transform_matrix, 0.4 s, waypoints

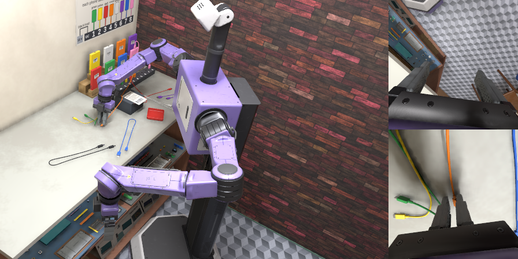R 416 -358 25, 5 9 -99, -86 50 0, 16. L 450 420 199, 0 0 -100, 0 100 0, 94. Base. Camera 549 1213 1215, -30 -75 -59, -95 24 18
right matrix: -0.501 -0.864 0.055 0.416 -0.859 0.504 0.090 -0.358 -0.105 -0.002 -0.994 0.025; gripper: 0.016
left matrix: -1.000 0.000 0.000 0.450 0.000 1.000 0.000 0.420 0.000 0.000 -1.000 0.199; gripper: 0.094
base: 0.000 0.000 0.000

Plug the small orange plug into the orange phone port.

right matrix: -0.501 -0.864 0.056 0.412 -0.859 0.504 0.089 -0.355 -0.105 -0.003 -0.994 0.018
